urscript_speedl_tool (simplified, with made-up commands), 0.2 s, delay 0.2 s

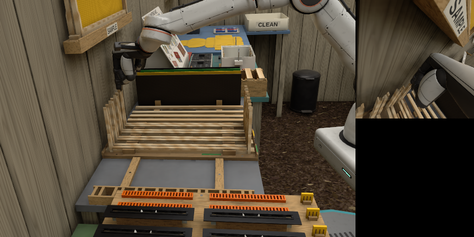R -222 367 1087, -27 95 14, -51 -26 82, 0, tips 30 62 114, 24 73 178, 8 62 106, -14 57 94, -31 55 84. Base. Camera 537, -2 42 91, 100 5 0

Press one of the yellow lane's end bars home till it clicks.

speedl(in_tool([0.031, -0.062, 0.046, 0.00, 0.00, 0.00]), a=5)
rq_move(255)
set_thumb([0.000, 0.000, 0.000])
set_index([0.005, -0.030, -0.009])
set_middle([0.000, 0.000, 0.000])
set_ring([0.000, 0.000, 0.000])
set_little([0.000, 0.000, 0.000])
set_base([0.000, 0.000, 0.00])
